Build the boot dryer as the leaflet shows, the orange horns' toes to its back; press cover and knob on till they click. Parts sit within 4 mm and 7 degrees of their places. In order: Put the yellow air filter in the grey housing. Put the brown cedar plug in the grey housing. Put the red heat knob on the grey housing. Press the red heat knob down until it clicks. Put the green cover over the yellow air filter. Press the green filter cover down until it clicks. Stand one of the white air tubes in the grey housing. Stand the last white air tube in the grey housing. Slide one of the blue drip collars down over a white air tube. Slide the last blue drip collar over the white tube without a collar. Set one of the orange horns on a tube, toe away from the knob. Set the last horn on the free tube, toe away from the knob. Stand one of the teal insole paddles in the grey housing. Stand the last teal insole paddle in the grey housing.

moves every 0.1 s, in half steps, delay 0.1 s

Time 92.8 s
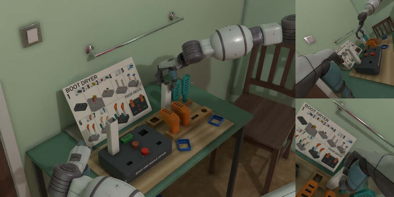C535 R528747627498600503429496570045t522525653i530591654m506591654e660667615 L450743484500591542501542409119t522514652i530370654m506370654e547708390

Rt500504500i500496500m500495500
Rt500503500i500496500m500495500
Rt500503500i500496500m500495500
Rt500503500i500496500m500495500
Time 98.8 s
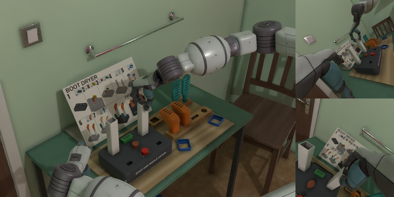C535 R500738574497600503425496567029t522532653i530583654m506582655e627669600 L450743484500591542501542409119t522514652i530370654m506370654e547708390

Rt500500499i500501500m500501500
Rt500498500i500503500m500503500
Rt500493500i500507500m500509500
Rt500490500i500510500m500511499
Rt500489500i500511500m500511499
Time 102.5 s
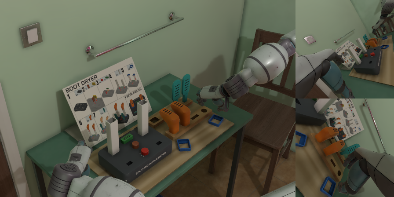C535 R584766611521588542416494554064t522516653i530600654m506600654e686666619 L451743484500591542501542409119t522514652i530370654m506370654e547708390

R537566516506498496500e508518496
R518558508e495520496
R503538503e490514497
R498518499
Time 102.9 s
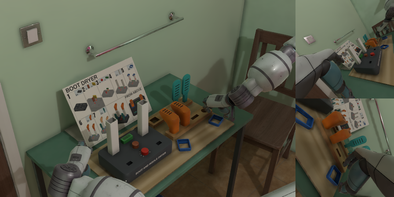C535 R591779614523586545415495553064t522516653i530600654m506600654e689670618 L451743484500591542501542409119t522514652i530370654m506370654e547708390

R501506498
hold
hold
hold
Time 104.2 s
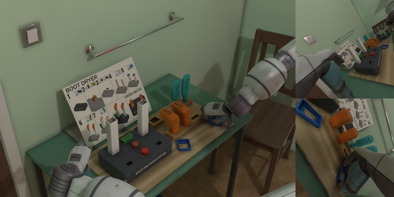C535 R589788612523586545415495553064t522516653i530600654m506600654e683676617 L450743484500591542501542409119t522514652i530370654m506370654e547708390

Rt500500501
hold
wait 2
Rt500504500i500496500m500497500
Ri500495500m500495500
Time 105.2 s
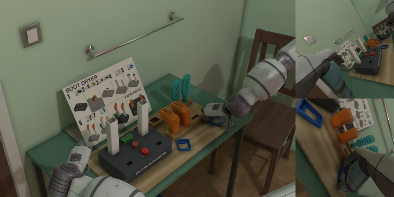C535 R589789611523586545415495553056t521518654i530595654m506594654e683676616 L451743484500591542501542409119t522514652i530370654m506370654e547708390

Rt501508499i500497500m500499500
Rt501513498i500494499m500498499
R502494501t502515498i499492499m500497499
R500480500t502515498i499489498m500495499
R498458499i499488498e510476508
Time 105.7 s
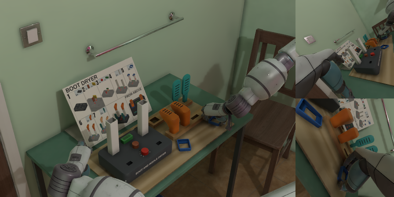C535 R589788612523586545415495553051t521522653i530595655m506591654e683676617 L450743484500591542501542409119t522514652i530370654m506370654e547708390

R497436497e514468509
R490418491500496500500t501514498e518464510
R485408482500492500500e518464508
R474410470500488500500e506468506
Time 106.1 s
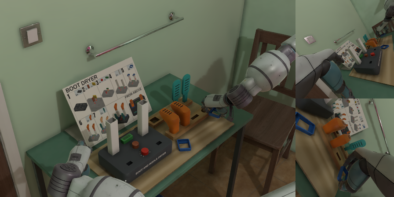C535 R587773610521586546414494551050t521522653i530595654m506590654e686670618 L450743484500591542501542409119t522514652i530370654m506370654e547708390

R459416459500484500500
R446432447501478498500
R436446437501474498500
R432458432500472500500e453492497
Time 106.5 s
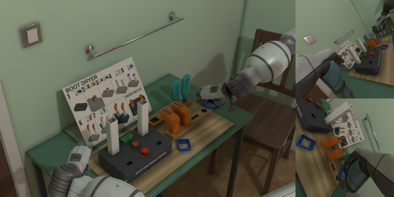C535 R577756600515586548408495538050t521522653i530595654m506590654e685664619 L451743484500591542501542409119t522514652i530370654m506370654e547708390

R429462433500472500500e446492497
R429464435500470500500e445492495
R426468436500470500500e446494493
R423462439500470500500e444490490
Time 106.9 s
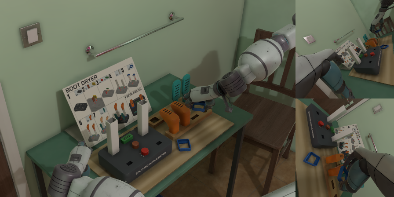C535 R561748586504586551402495517050t521522653i530594654m506590654e674663619 L451743484500591542501542409119t522514652i530370654m506370654e547708390

R422464441498472499500e444488490
R422468443498472499500e442488490
R419464444499470502500e443486488
R418464448499470502500e444484486
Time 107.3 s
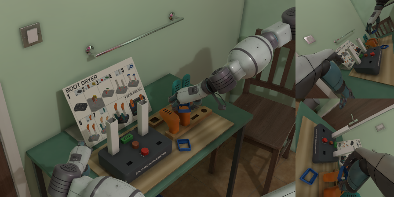C535 R543740573494586550400495495050t521522653i530595654m506590654e661660616 L451743484500591542501542409119t522514652i530370654m506370654e547708390

R417464450500472500500e442482483
R417466452500472500500e441480481
R415466451499470502500e442478479
R414466455499470502500
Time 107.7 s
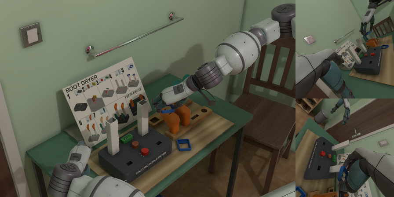C535 R524733562483586548404495473050t521522653i530594654m506590654e647656612 L450742484499591542501542409119t522514652i530370654m506370654e547708390

R415466458500472500500
R412466459500472500500
R412466459497472501500e438470470
R412466461497472501500e438466465
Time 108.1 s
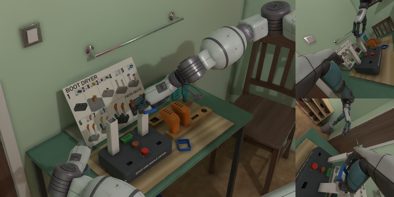C535 R505725552473586543412495453050t521522653i530595654m506590654e634651607 L450743484500591542501542409119t522514652i530370654m506370654e547708390

R411466465500472500500e437466461
R409468464500472500500e434466456
R408474466499474502500e434470451
R421496470499478502500
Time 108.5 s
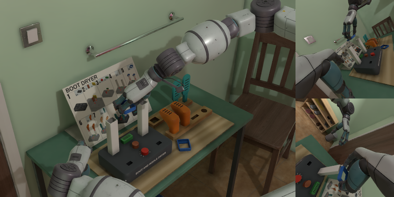C535 R484719544465587536423495436050t521522653i530595654m506590654e619643598 L451743484500591542501542409119t522514652i530370654m506370654e547708390

R445526480499484502500
R471550491500490500500
R490546499
R497524501
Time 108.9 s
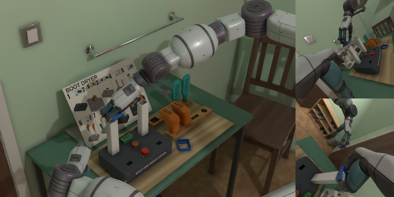C535 R474725540461587532431495428050t521522653i530594654m506590654e609644589 L450743484500591542501542409119t522514652i530370654m506370654e547708390

R502510501
hold
hold
hold
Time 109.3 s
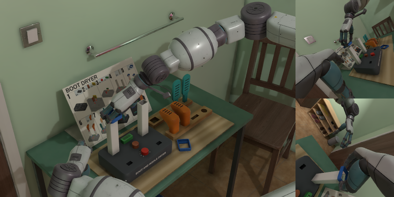C535 R474727540461586532431495428050t521522653i530594654m506590654e609647589 L451743484500591542501542409119t522514652i530370654m506370654e547708390

hold
hold
hold
R500510500501500504500
R497518501500500506500
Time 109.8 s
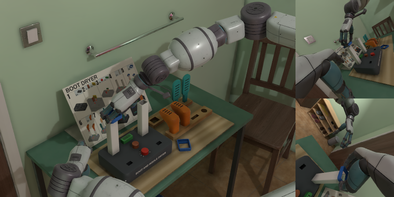C535 R473727540460586532431495428050t521522653i530594654m506590654e609647589 L450743484500591542501542409119t522514652i530370654m506370654e547708390

R497522501501500504500
R497516501e500508500
R500516500499500502500e498504499
R501518498e501510498
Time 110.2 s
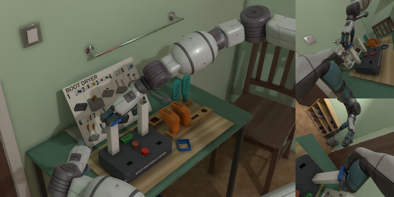C535 R473731540458585532431493428050t521522653i530594654m506590654e609650589 L450743484500591542501542409119t522514652i530370654m506370654e547708390

R501530498
R500542500
R500562500
R500570500
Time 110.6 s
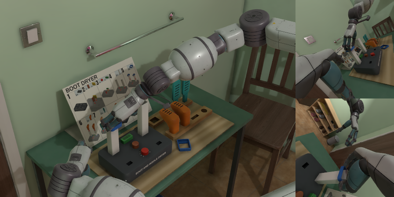C535 R473739540458585532431492428050t521522653i530594654m506590654e609654588 L451743484500591542501542409119t522514652i530370654m506370654e547708390

R499570502
R500570500
R500572500t500513499i501488499m500496499e492542485
R501572498
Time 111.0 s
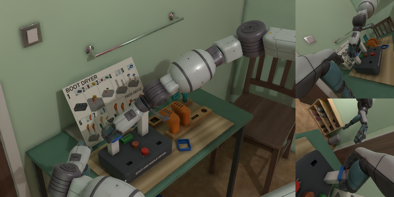C535 R473754540458585532431492428050t521522653i530594654m506590654e608664586 L450743484500591542501542409119t522514652i530370654m506370654e547708390

R500566500
R499558502t502514498i499490498
R500542500t502512498i499492498m500498499
R500532500t502509499i499493499m500502501
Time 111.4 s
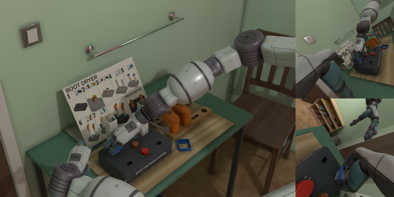C535 R473768540458585532431492428049t519522653i531594655m506588653e607673582 L450743484499591542501542409119t522514652i530370654m506370654e547708390

R500524500t502507499i499493499
R500522500t502508499i499491499
R500512500
Rt501509499m501500500
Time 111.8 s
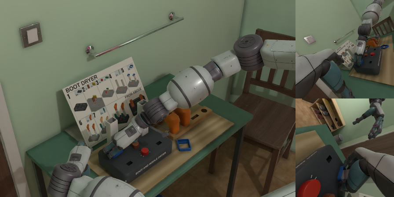C535 R473773540457585532431492428050t520521653i530595655m505589654e607677580 L450743484500591542501542409119t522514652i530370654m506370654e547708390

Rt501510499i499490499
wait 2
Rt501505499i500495499m500500501
Rt500501500i500500499m499500500
Rt500499500i500501500m500501500
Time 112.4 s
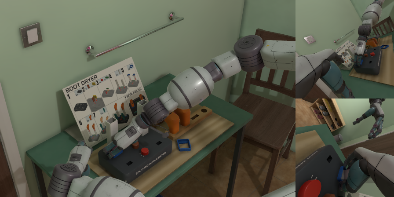C535 R473773540457584532431492428050t520521653i531595655m506589653e607678581 L451743484500591542501542409119t522514652i530370654m506370654e547708390

Ri500501500
Rt500499500i500501500m501502500
Rt500499500i500501500m500503500
Rt500495500i500505500m500507501
Rt501491500i500507500m500515501
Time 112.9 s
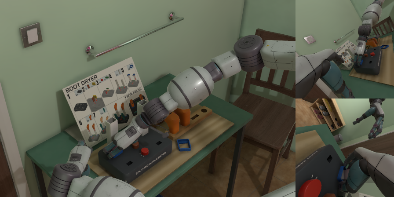C535 R473773540457584532431492428054t520519653i531597655m506590653e607678581 L451743484500591542501542409119t522514652i530370654m506370654e547708390

Rt502487500i499509500m500516501
Rt503486500i499507500
Rt503488500
Rt503492499
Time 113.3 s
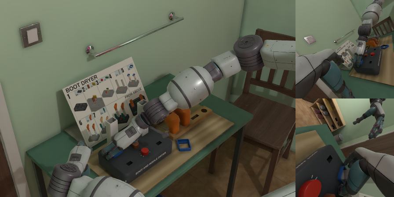C535 R473773540457585532431493428080t520506653i530607655m505607654e607677580 L450743484500591542501542409119t522514652i530370654m506370654e547708390

Rt503496499
Rt503499500
Rt503501500
Rt503502501
Rt503503501
Rt503504501
Rt503504500
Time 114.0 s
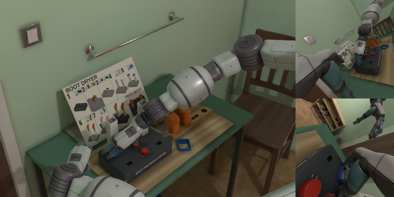C535 R473773540458585532431493428084t521503653i530608655m505608654e607677580 L451743484500591542501542409119t522514652i530370654m506370654e547708390

Rt503505500
Rt503505500
R498494499t503505500
R498482499
R498458499t501502501
R500434500t498500501
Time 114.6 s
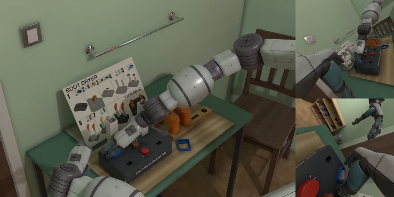C535 R473770540458585532431493428078t524509653i530608655m505608654e607676581 L450743484500591542501542409119t522514652i530370654m506370654e547708390

R502414501t498499500e502438520
R502404501e501428521
R500394500
R501396498
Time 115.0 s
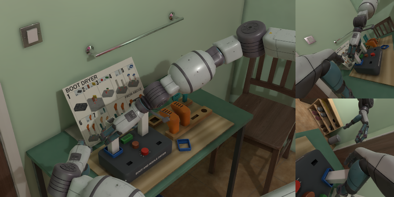C535 R473750540457584532431492428079t522508653i530608655m505608654e608664586 L450742484499591542501542409119t522514652i530370654m506370654e547708390

R500392500498502499500
R500392500496506501500e510440516
R503400499491514501500e512458514
R501406503484524503500e518478516
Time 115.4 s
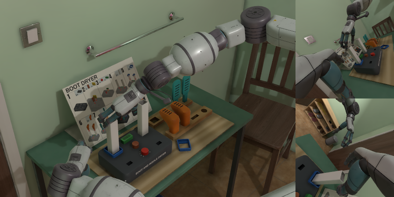C535 R473728540458585532429490431079t522508653i530608655m506608654e610651590 L450743484500591542501542409119t522514652i530370654m506370654e547708390

R503414505481530506500e522494518
R509426505481532506500e522504518
R518440508481532506500e525510521
R526452511480532508500e529516522
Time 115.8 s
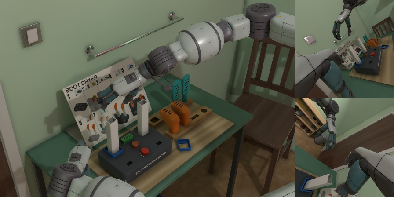C535 R476708541462588528414478454079t522508653i530608655m506608654e616649595 L450743484500591542501542409119t522514652i530370654m506370654e547708390

R531464514482532509500
R539480517483530507500
R548498520481530506500
R556510522481532506500
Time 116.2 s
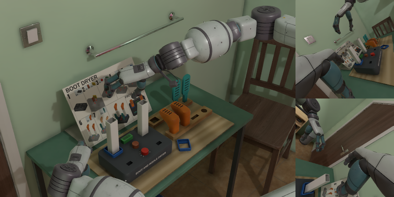C535 R483703544463589525408469475079t522508653i530608655m505608654e621653599 L451743484500591542501542409119t522514652i530370654m506370654e547708390

R561522526481532506500
R569536529481530506500e555542526
R575546528484530505500e557542525
R577548529484532505500e558546521
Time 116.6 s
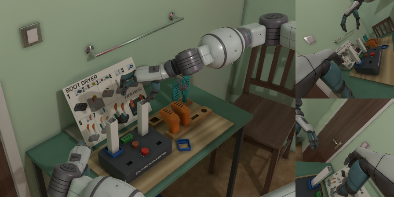C535 R497709549464591521407462503079t522508653i530608655m506608654e633662605 L450743484500591542501542409119t522514652i530370654m506370654e547708390

R574550530481532506500e559546519
R576552531481532506500e562542518
R576552531482532505500e560540515
R576548531482530505500e561534511
